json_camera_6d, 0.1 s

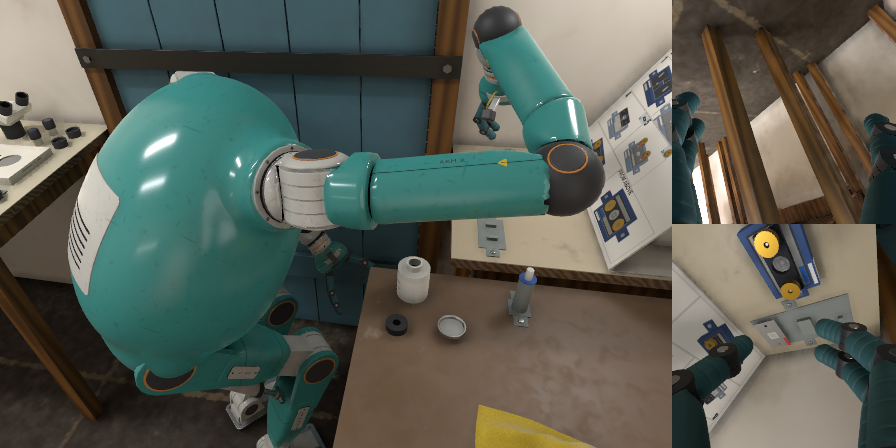R 345 -185 913, 38 53 76, -80 -22 55, 50, tips 0 -34 146, 12 33 147, -12 33 147. L 59 173 1212, 63 76 16, 75 -65 12, 126, tips 0 75 145, 12 -74 147, -12 -74 147. Base. Camera 1353, -5 -78 -63
{"right": {"position": [0.345, -0.185, 0.913], "rotation": [-0.457, 0.821, -0.343, -0.804, -0.217, 0.554], "gripper": 0.050, "thumb": [0.000, -0.034, 0.146], "index": [0.012, 0.033, 0.147], "middle": [-0.012, 0.033, 0.147]}, "left": {"position": [0.059, 0.173, 1.212], "rotation": [-0.197, -0.042, 0.980, 0.747, -0.653, 0.123], "gripper": 0.126, "thumb": [0.000, 0.075, 0.145], "index": [0.012, -0.074, 0.147], "middle": [-0.012, -0.074, 0.147]}, "base": [0.000, 0.000, 0.000]}

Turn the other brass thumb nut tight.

{"right": {"position": [0.341, -0.189, 0.906], "rotation": [-0.380, 0.858, -0.345, -0.826, -0.147, 0.544], "gripper": 0.050, "thumb": [0.000, -0.034, 0.146], "index": [0.012, 0.033, 0.147], "middle": [-0.012, 0.033, 0.147]}, "left": {"position": [0.059, 0.173, 1.212], "rotation": [-0.197, -0.041, 0.979, 0.747, -0.653, 0.123], "gripper": 0.126, "thumb": [0.000, 0.075, 0.145], "index": [0.012, -0.074, 0.147], "middle": [-0.012, -0.074, 0.147]}, "base": [0.000, 0.000, 0.000]}
